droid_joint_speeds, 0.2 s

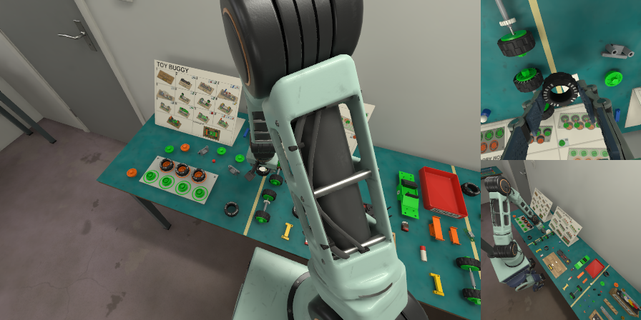R joints -55 37 -20 128 22 1 16, 420 229 103, 34 2 -94, -5 100 0, 54. Torso joints 403. Base. Camera -13 160 768, 53 20 -82, 35 -94 0

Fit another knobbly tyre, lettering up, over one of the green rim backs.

[-0.89, 0.19, -0.39, -0.29, 0.24, 0.34, 0.31, 0.67, 0.000, 0.000, 0.000, 0.00]
